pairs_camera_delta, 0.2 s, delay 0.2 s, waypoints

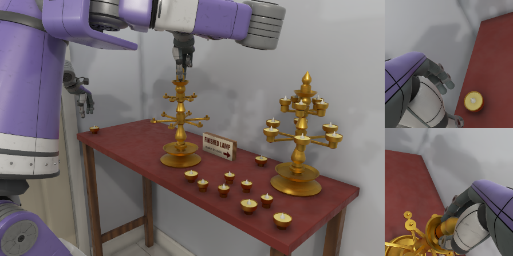R -38 -171 1037, -1 96 28, 7 -28 96, 18, tips 13 30 124, 24 64 125, 6 63 125, -10 41 58. L -458 -65 1372, 0 94 33, -13 32 -94, 46, tips 15 -16 125, 24 -78 125, 6 -77 125, -10 -40 66. Base. Camera 431, 1 -96 -29

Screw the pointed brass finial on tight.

R: position x=+0 y=+0 z=+0 rotation rx=+0.3 ry=+35.4 rz=+10.5 grip=-15 thumb thumb_x=+5 thumb_y=+13 thumb_z=-4 index index_x=-1 index_y=-7 index_z=-1 middle middle_x=+0 middle_y=-7 middle_z=-3 ring ring_x=+0 ring_y=+1 ring_z=-2 | L: position x=-1 y=+0 z=+0 rotation rx=-0.2 ry=+0.2 rz=+0.1 thumb thumb_x=+0 thumb_y=+0 thumb_z=+0 index index_x=+0 index_y=+0 index_z=+0 middle middle_x=+0 middle_y=+0 middle_z=+0 ring ring_x=+0 ring_y=+0 ring_z=-1 | base forward=-1 left=+0 turn_left=+0.0
